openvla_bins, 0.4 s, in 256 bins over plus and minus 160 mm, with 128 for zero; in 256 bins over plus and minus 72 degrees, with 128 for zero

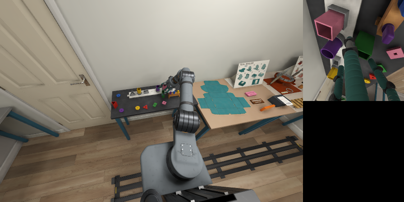R 116 -111 1097, -48 38 79, 80 57 21, 79. Base. Head -9 52. Camera 883, 0 -61 -79

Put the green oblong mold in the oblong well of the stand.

128 130 130 128 128 128 106 128 128 128 128 128
